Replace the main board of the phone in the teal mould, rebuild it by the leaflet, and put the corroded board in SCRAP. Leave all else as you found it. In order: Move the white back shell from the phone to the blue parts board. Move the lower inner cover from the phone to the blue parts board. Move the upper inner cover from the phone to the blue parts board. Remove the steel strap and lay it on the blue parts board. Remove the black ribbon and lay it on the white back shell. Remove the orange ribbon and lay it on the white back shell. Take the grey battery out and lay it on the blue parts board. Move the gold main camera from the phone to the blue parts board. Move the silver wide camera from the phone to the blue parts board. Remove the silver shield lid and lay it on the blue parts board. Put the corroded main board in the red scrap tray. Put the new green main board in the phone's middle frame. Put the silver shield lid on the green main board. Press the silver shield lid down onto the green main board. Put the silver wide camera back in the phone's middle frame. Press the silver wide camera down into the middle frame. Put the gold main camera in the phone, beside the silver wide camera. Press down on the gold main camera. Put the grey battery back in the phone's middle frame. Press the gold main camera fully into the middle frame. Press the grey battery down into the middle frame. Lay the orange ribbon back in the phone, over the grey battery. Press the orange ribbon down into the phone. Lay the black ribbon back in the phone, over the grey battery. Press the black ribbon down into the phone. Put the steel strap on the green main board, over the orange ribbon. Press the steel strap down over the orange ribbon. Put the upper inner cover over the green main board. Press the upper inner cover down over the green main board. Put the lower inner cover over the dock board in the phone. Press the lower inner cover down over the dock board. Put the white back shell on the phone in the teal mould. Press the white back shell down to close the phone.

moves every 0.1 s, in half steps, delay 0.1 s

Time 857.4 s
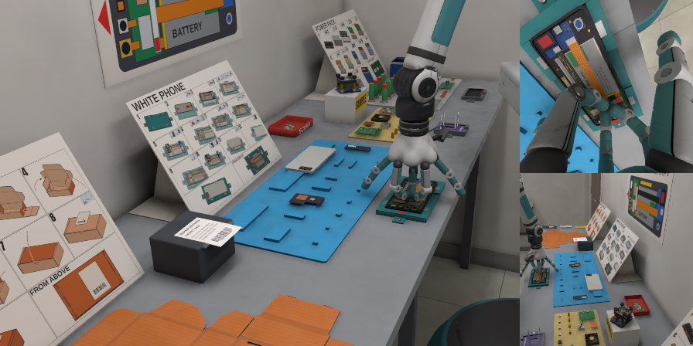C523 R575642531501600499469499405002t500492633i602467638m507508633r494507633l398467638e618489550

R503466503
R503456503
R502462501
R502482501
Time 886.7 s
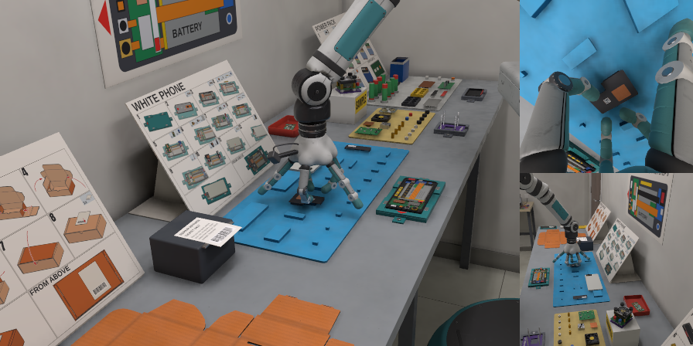C523 R523643540500600500543500590041t500471632i612464630m517523632r483523632l387464629e595510556

R502508501
hold
hold
hold
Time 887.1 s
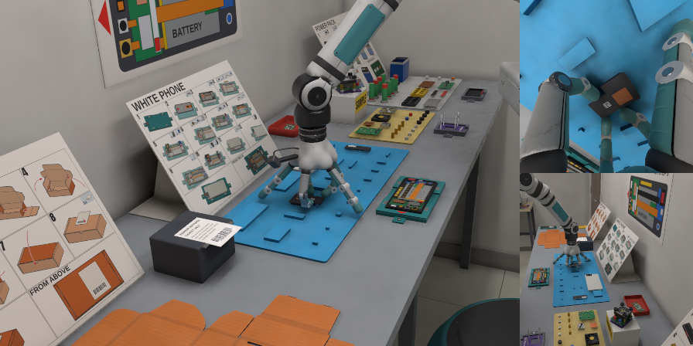C523 R523645540500600500543500590041t500471632i612464630m517523632r483523632l387464629e594511556

Rt500504500i501500499m498497500r502498500
Rt500505500m497496500r503496500
Rt500505500
Rt500504500m498496500r503496500
Rt500501499i501499499m499499499r501499499l502500502
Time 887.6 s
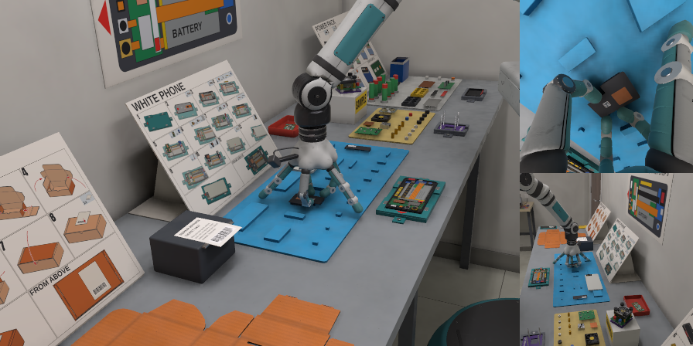C523 R523645540500600500543500590033t500475633i611464631m514520633r486520633l387464629e594511556

Ri499500501m499498499l505501505
Rt500503498i497501502m498497498r501498498l506502505
R502496501t500503499i496501503r501498499l505502505
Ri497501503m499498499l504501503
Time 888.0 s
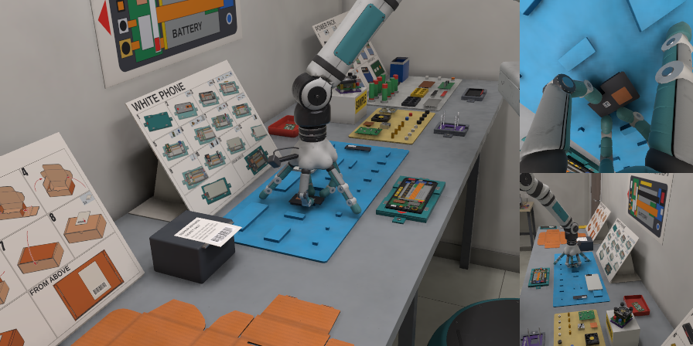C523 R523645540500600500543500590032t500476632i608465633m514520632r486520632l392465633e594511556

R502494501i494502504l505502504
hold
R502494501
R501494502i497501502l503501502
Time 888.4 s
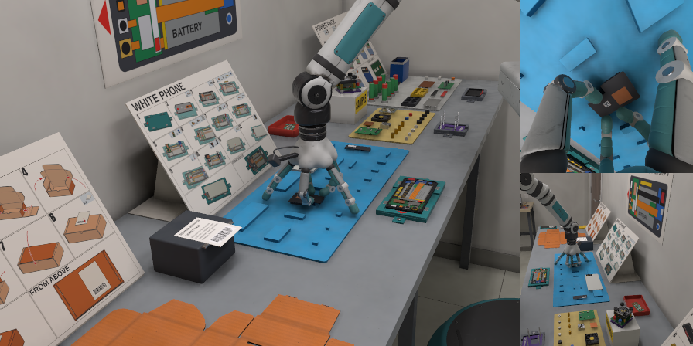C523 R523645540500600500543500590032t500476633i602467638m514520632r486520632l397467637e595511556

R501490502
R501486502
R504480501l502500501
R506468500
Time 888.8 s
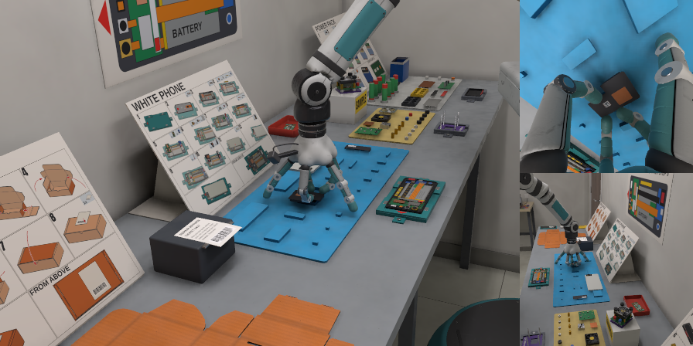C523 R523643540500600500543500590032t500476633i600467639m514520632r486520632l399467639e595510556

R511452499
R535452494500502500500
R571462485
R598476478500502500500
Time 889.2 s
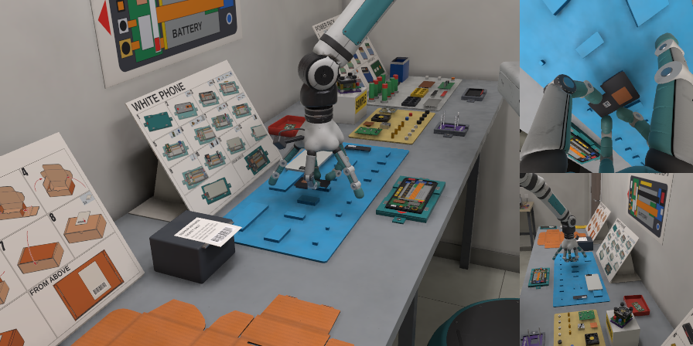C523 R528634538500600500544500590032t500476633i600467639m514520632r486520632l401467639e600503556

R611488478
R615494475501502498500
R615496475
R609496476498502499500
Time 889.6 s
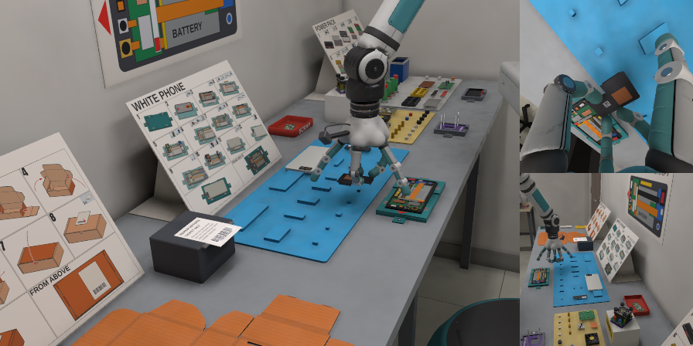C523 R552632533500600501545500589032t500476633i600467639m514520632r486520632l401467639e613492554

R602496480498502499500
R584498483
R562502489501502498500
R537504494
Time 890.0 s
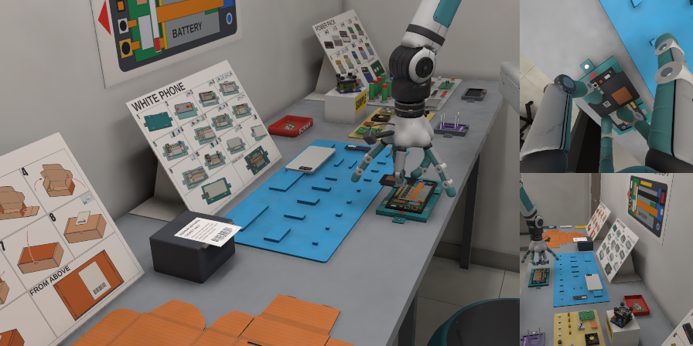C523 R572631528499600500546500589032t500476633i600467639m514520632r486520632l401467639e624485553

R515502498
hold
hold
hold
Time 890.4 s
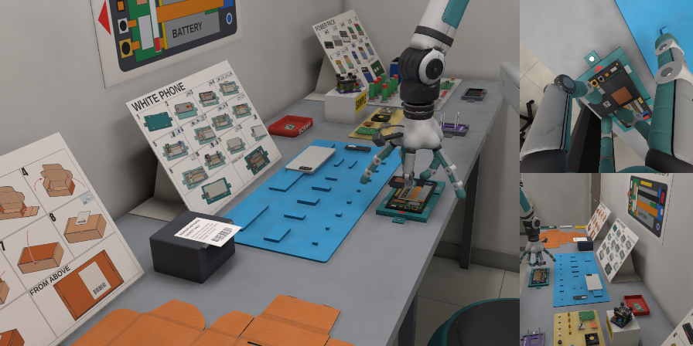C523 R575632528500600500546500589032t500476633i600467639m514520632r486520632l401467639e626484552

hold
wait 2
R504516501
R504534501501500502500
R504540501
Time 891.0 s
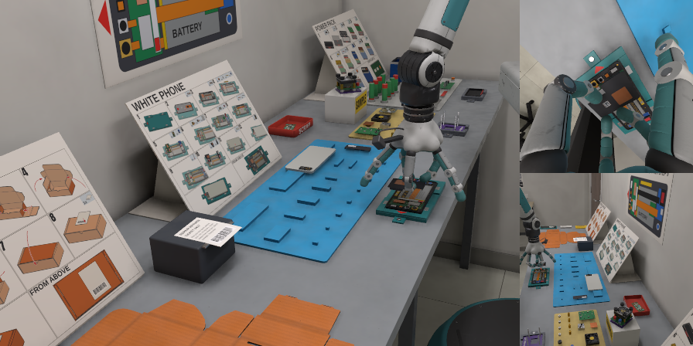C523 R576635528500600500546500589032t500476633i600467639m514520632r486520632l401467639e625485551

R504536501501498502500
R501526502
R501518502
R502510501
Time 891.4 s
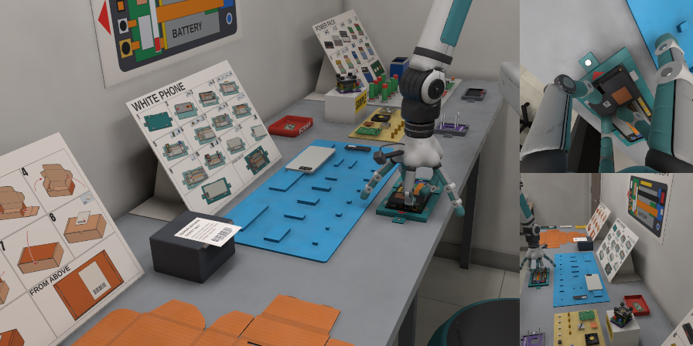C523 R576642528499600502546499589032t500476633i600467639m514520632r486520632l401467639e619489548

R502506501
R503502503
R503500503500498500500
R501498502500500500500
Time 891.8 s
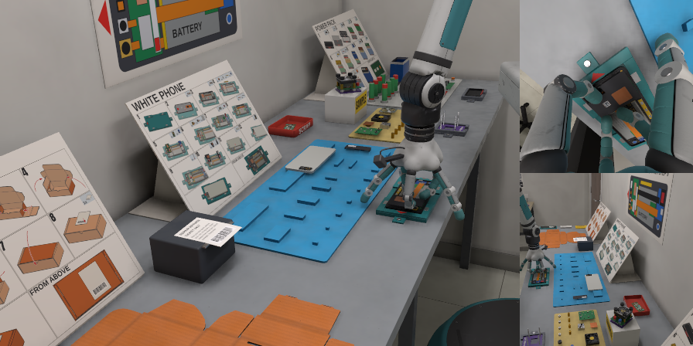C523 R576644528499600501546499589032t500476633i600467639m514520632r486520632l401467639e618490547

R499498502500502500500
R500498500
R502498501500498500500
R504500501500500500500
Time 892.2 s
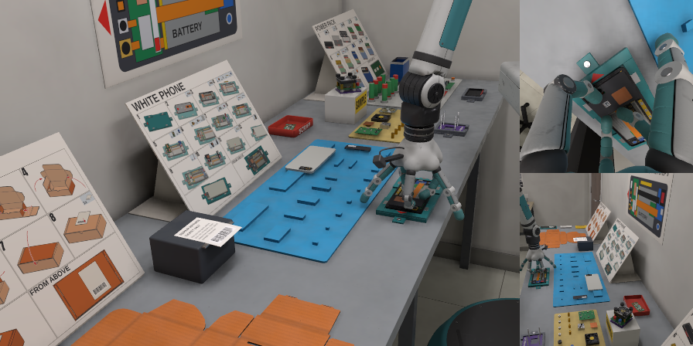C523 R576644528499600502546499589032t500476633i600467639m514520632r486520632l401467639e618490547

hold
hold
R503498503500498500500
R501500502500500500500
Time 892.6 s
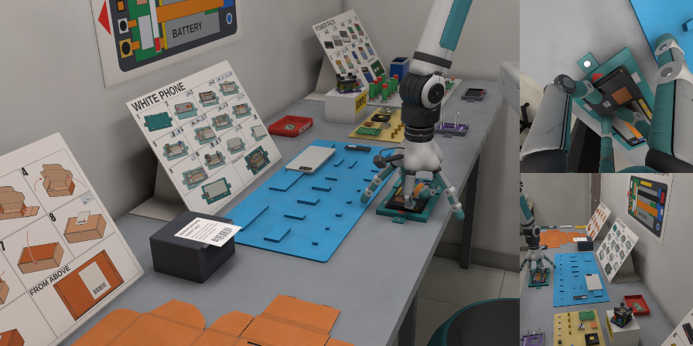C523 R576644528499600502546499589032t500476632i600467639m514520632r486520632l401467639e618490547

hold
hold
R502500501499498502500
hold
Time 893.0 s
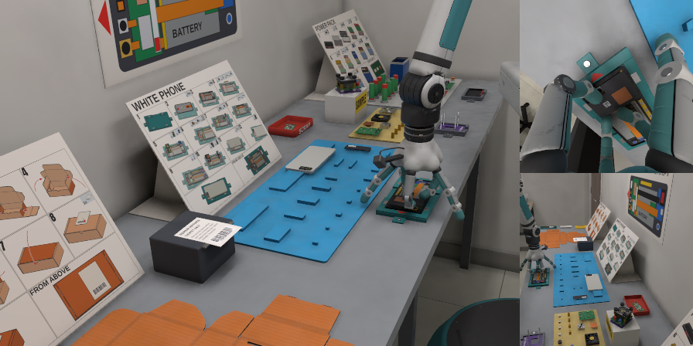C523 R576644528499600502546499589032t500477632i600467639m514520632r486520632l401467639e618490547

R504500501500500500500
R502500501
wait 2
Rt500501499i501500499l499500499
Rt500498500i506498496m501501500r499501500l494498496
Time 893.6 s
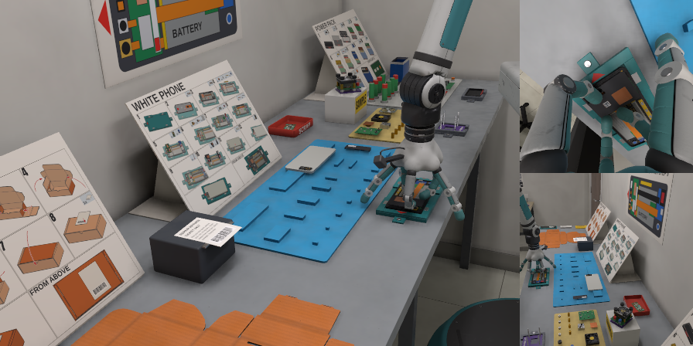C523 R576644528499600501546499589032t500477632i600467639m514520632r486520632l401467639e618490547

Rt500495500i510497493m503504500r497503500l489497492
Rt500494501i510497492m504505501r496504501l488496491
Rt500494501i508498493m504504501r496505501
Rt500495501m502502500r498503500
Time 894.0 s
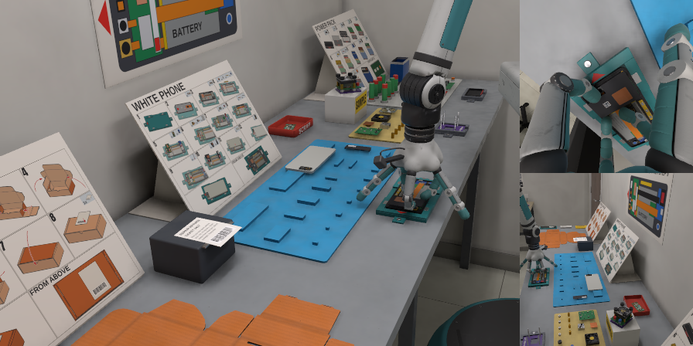C523 R576644528499600502545499589040t500473632i609465632m517523633r484522633l389464631e618490547

Rt500496501r499501500
hold
Rt500497502
Rt500498502
R501496502
R501492502
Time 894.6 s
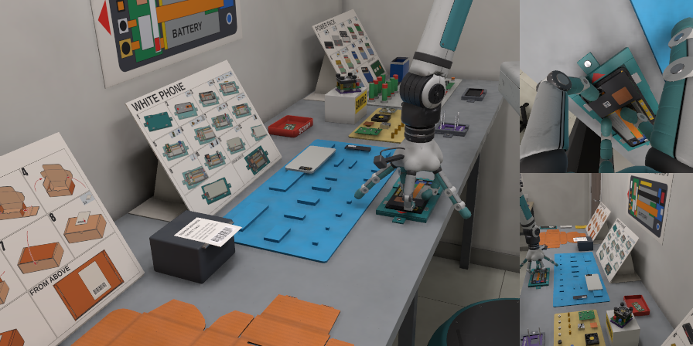C523 R576644528499600501545499589045t500469632i613464629m518524633r482524633l388464630e618490547

R502490501
Rt500501500
Rt500502499
R501498502
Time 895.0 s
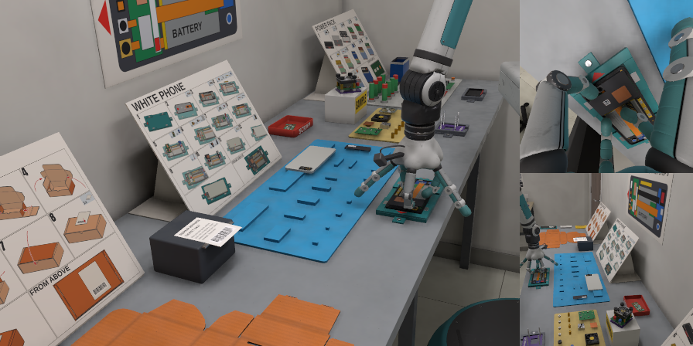C523 R576643528499600502545499589045t500468634i613464629m518524633r482524633l388464630e619489548

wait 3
Rt500501500m498497500r502497500
Rt500505500m496495500r504494500
Rt500508500m494492500r506492500
Rt500506500m497496500r503496500
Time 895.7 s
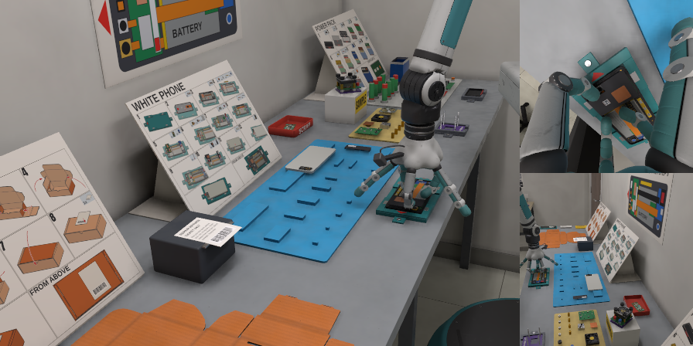C523 R576643528499600502545499589037t500472633i613464629m516521633r485521633l388464630e619489548

Rt500505500m497496500r503496500
Rt500504500m498497500
Rt500501499m498498499r502498499l499500499
Rt500507495i497501503m495493495r505493495l501501501
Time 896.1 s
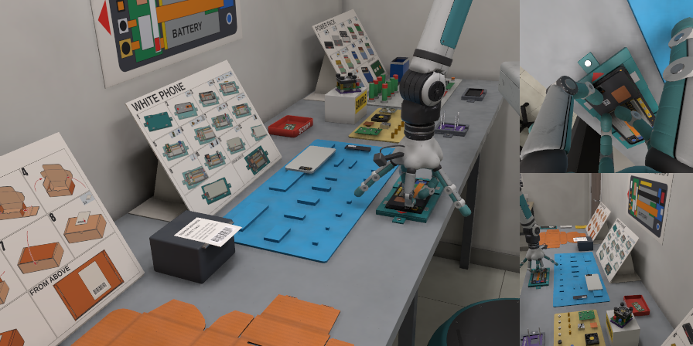C523 R576643528499600502546499589025t500479633i613464629m512516633r488516633l388464630e619489548

R495498503498502499500t500500499i500499500m500499500r501499500l499500499
R484498504t500505498i498500502m498497498r502497498l500500499
R480500505498502499500t500498503i501499499m502502502r498503502l497499497
R484504504t500499502i501500499l496499496
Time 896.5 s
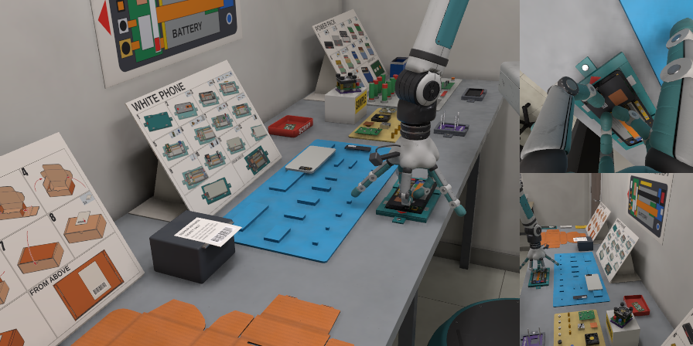C523 R573643528499600501546500589017t500483630i612464630m510513631r490513631l391465633e618490548

R491506502499500498500m501502502l496499496
R496504501l496499496
R499504502
R502506501m501501501r500500501
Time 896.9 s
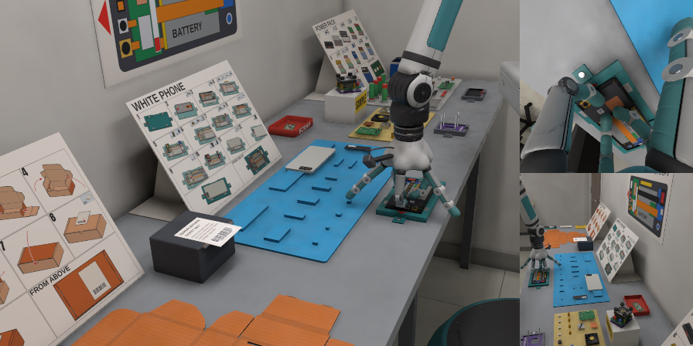C523 R571644528500600500547500588021t500482632i613463629m510515632r489515632l391465632e615491548

R502508501t500499501
R501512502
R503514503t500499502
R501514502m502501502r500500502
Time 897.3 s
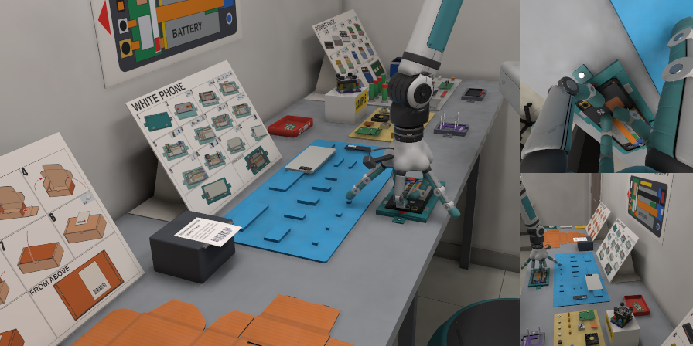C523 R571644528500600500547500589021t500482631i613463629m510515631r489515631l390465632e615492548

R502514501t500500501i499500501m500500501r500500501l497499497
Rt500502499i496501504m499498499r502498499l499499499
Rt500505497i494502505m497496497r503496497l503500502
Ri494502505m497495498r503496498l505501504
Ri494502505m498496499r502496499l506502505
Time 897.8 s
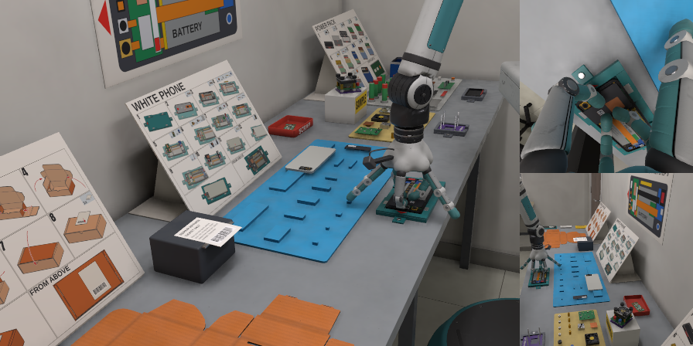C523 R571644528500600500547500588017t500484629i610464632m509514629r490514629l391465633e615492548

R503500503i498501502m500499501r501499501l501501501
R503486503t500496503i502500499m503503503r498503503l496499497
R501464504499498502500t500491504i506498495m505507504r495507504l493498494
R502440507499496502500t500490504i507498494m506508504r494508504l494498495
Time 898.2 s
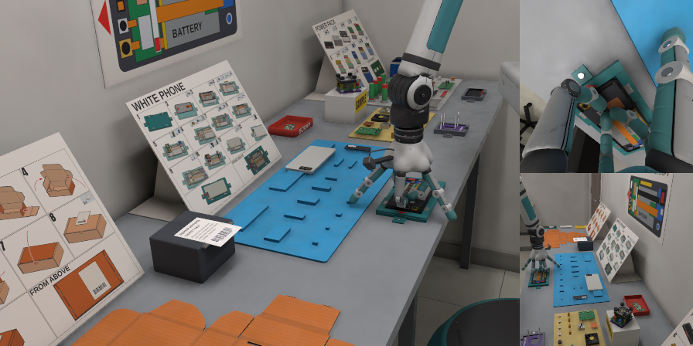C523 R571644528500600500547500589012t500486628i606466635m508511629r492511629l397467637e615492548

R502440523500480500500
R497460547500454500500r498503501l496499497
R494482565500436500500l496499496
R492494571500428500500l496499496
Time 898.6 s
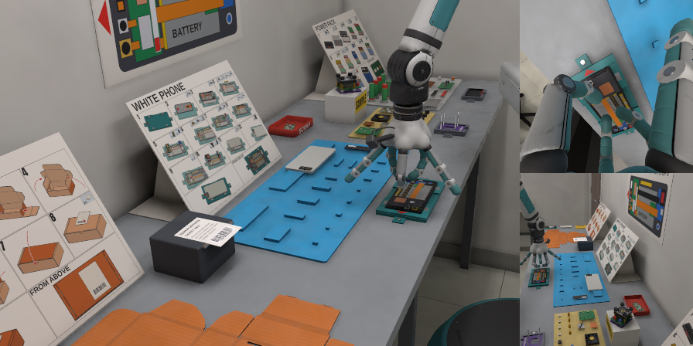C523 R571633533499600500530501595030t500477632i612464630m513518633r486519633l391465633e623485554

R491496572500426500500
R493498573502426501500l498499498
R493500573502426501500
R493500573502426501500
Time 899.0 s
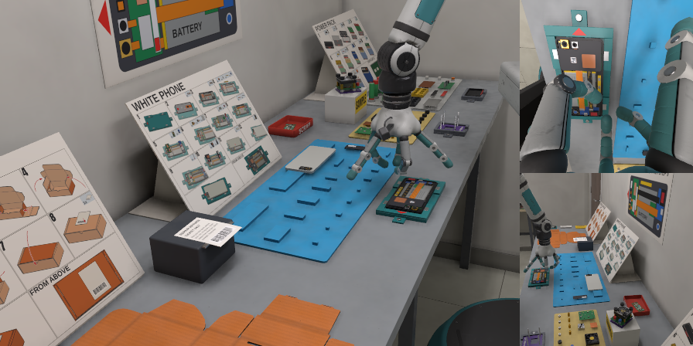C523 R569632549500600499475501597031t500476632i613464629m514519633r486519632l388464629e622484562

R493498573500428500500
R493498573500428500500
R493498573502426501500
R494498571502426501500
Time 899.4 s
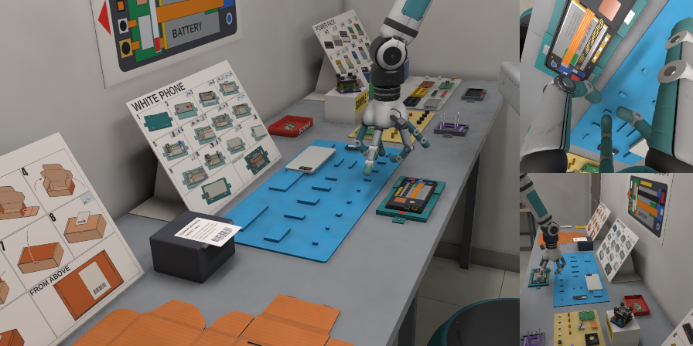C523 R567632565500600499428501569031t500476632i613464629m514519633r486519632l387463629e621484569

R494498571502426501500
R493500573502426501500
R493500573502426501500
R491498572500426500500
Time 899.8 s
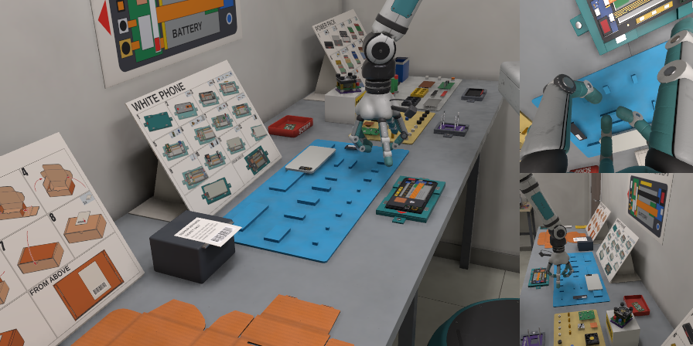C523 R565633581500600500402500520031t500476632i613464629m514519633r486519632l387463629e620485576

R493498573500428500500
R493498573502428501500
R493498573502426501500
R494498571502426501500
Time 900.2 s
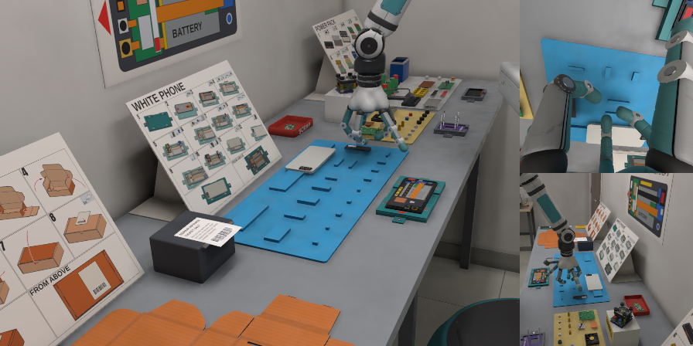C523 R563632596500600499406500465031t500476632i613464629m514519633r486519632l387463629e619486583

R493498569500430500500
R494498565500434500500
R495502555502444501500
R497510539502460501500
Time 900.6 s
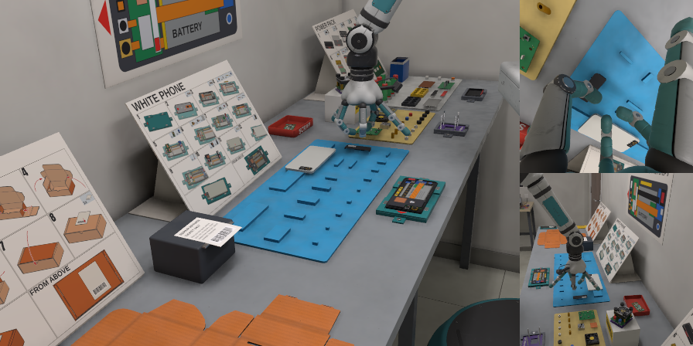C523 R561632612500600499438500422031t500476632i613464629m514519633r486519632l387463629e618488590

R500510523502476501500
R502504509
R502500501
R502500499500500500500
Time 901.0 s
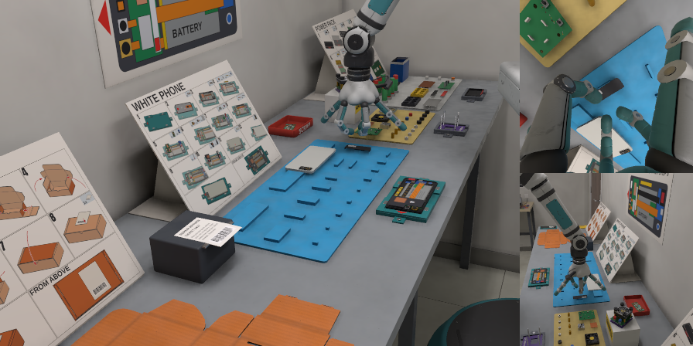C523 R560634617500600500455500411031t500476632i613464629m514519633r486519632l387463629e616490593

hold
R502498501
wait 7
R502516499
R503532497
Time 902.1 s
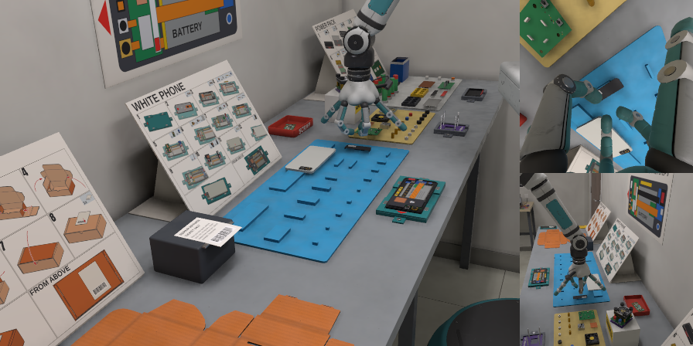C523 R560634617500600500455500411031t500476632i613464629m514519633r486519632l387463629e616490593

R502538499
R504536501
R502528501
R502518501
